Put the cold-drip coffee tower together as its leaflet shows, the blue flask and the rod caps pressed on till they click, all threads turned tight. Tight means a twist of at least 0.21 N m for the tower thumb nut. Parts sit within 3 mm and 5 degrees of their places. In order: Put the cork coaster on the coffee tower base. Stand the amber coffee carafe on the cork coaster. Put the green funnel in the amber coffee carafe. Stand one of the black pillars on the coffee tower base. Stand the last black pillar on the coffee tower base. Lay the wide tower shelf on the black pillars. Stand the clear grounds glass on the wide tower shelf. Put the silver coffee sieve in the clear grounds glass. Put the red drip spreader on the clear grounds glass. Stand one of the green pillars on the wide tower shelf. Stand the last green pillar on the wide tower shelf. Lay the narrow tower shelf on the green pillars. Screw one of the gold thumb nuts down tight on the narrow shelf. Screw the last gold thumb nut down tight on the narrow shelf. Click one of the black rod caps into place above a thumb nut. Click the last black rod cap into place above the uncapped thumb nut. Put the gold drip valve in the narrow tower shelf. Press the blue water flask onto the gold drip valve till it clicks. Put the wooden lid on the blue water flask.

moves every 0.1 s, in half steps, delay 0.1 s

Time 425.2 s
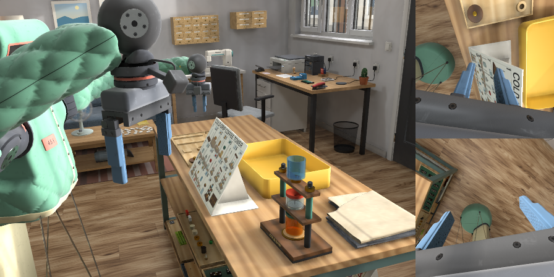C519 R473559393500600500455500411110e363560365 L487617687500600500599500486033e379579751

L478600542
L481600537
L480602538
L480600538
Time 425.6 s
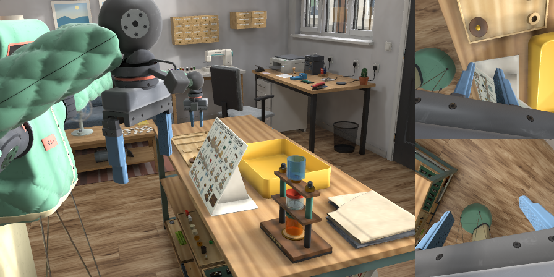C519 R473559393500600500455500411110e363560365 L482639696500600500599500485033e369582753

L479602537
L482596534
L483588533
L485572526
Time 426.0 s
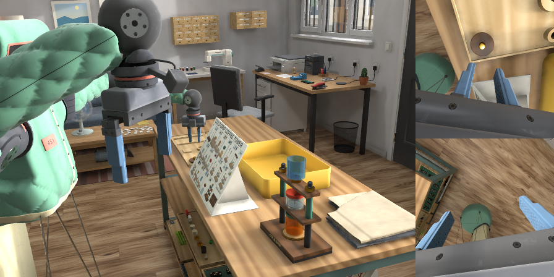C519 R473559393500600500455500411110e363560365 L479661703500600500599500485033e365584754

L489552518
L492532512
L495514507
hold
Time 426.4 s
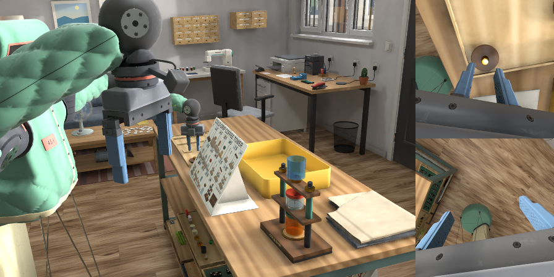C519 R473559393500600500455500411110e363560365 L477669706500600500599500485033e364585754

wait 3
L499498498
L500498497
hold
hold
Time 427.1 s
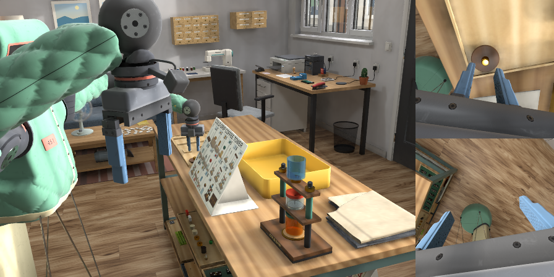C519 R473559393500600500455500411110e363560365 L477669706500600500599500485033e364585754

hold
L500516500
L500536500
L500542500
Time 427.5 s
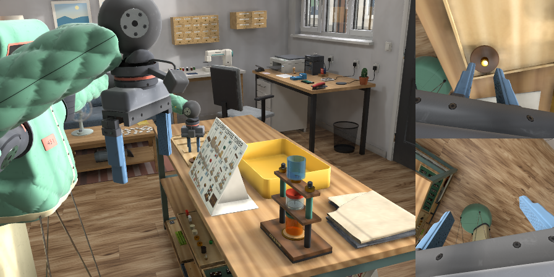C519 R473559393500600500455500411110e363560365 L478673706500600500599500485033e365585754

L497538500
L497530500500500500500
L498516501
L498506501
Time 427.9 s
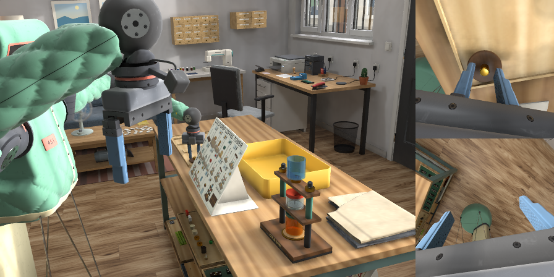C519 R473559393500600500455500411110e363560365 L478680706500600500599500485033e367586754

hold
hold
L497498500500500500467
hold
hold
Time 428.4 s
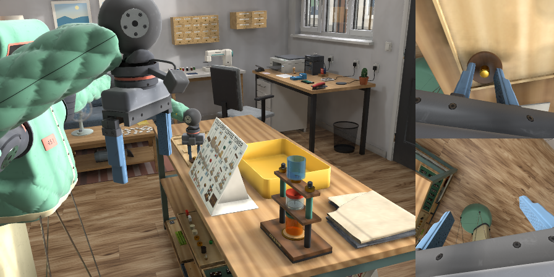C519 R473559393500600500455500411110e363560365 L478681706500600500599500485022e367586754

hold
hold
hold
L500488500
L500474500
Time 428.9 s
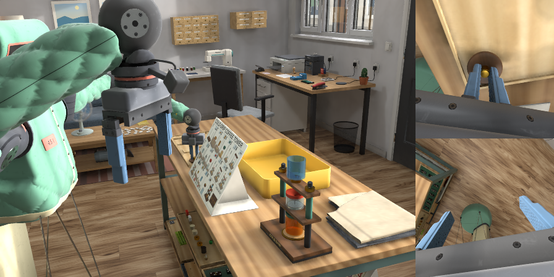C519 R473559393500600500455500411110e363560365 L478680706500600500599500485014e367586754

L498468501
L497470500
L497480500
hold
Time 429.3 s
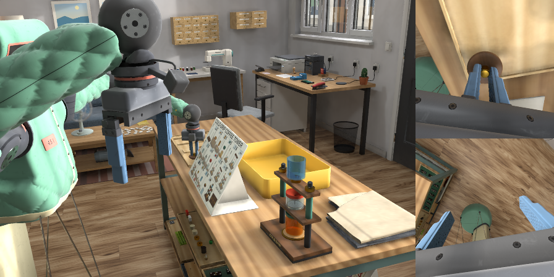C519 R473559393500600500455500411110e363560365 L478675706500600500599500485014e365585754

L500496500
hold
hold
L500470494
